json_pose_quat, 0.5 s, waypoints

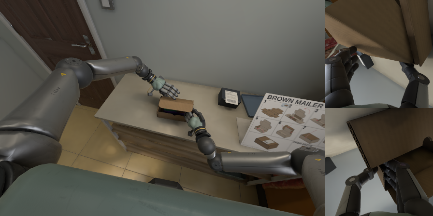R 571 -82 889, 95 29 -14, -24 93 28, 1, tips 0 -11 144, 23 6 147, 0 8 147, -23 10 147. L 654 50 898, -13 -77 -63, 49 50 -71, 102, tips 0 61 145, 23 -59 147, 0 -59 147, -23 -59 147. Base. Head 10 52. Camera 129 12 1445, 60 11 -79, 17 -99 0
{"right": {"position": [0.571, -0.082, 0.889], "rotation": [0.627, -0.003, 0.756, 0.187], "gripper": 0.001, "thumb": [0.000, -0.011, 0.144], "index": [0.023, 0.006, 0.147], "middle": [0.000, 0.008, 0.147], "ring": [-0.023, 0.010, 0.147]}, "left": {"position": [0.654, 0.050, 0.898], "rotation": [0.053, 0.256, 0.865, -0.428], "gripper": 0.102, "thumb": [0.000, 0.061, 0.145], "index": [0.023, -0.059, 0.147], "middle": [0.000, -0.059, 0.147], "ring": [-0.023, -0.059, 0.147]}, "base": [0.000, 0.000, 0.000], "head": [0.173, 0.909]}

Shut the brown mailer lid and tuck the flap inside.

{"right": {"rotation": [0.625, -0.005, 0.758, 0.186], "gripper": 0.016, "thumb": [0.000, -0.019, 0.144], "index": [0.023, 0.014, 0.147], "middle": [0.000, 0.015, 0.147], "ring": [-0.023, 0.016, 0.146]}, "left": {"position": [0.653, 0.049, 0.898], "rotation": [0.054, 0.253, 0.866, -0.428], "gripper": 0.103, "index": [0.023, -0.060, 0.147], "middle": [0.000, -0.060, 0.147], "ring": [-0.023, -0.060, 0.146]}, "head": [0.171, 0.911]}
